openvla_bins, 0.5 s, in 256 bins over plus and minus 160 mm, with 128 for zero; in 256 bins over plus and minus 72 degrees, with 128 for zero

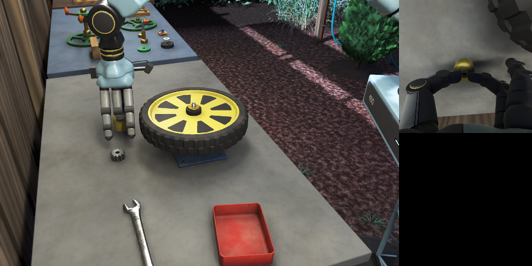R -226 -53 1037, 1 84 55, 13 54 -83, 11, tips 0 -20 157, 30 96 176, 0 15 159, -30 95 176. Camera 563, 0 -84 -54

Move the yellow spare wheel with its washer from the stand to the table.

134 87 98 127 128 128 64 128 117 129 128 145 119 128 140 129 128 142 120
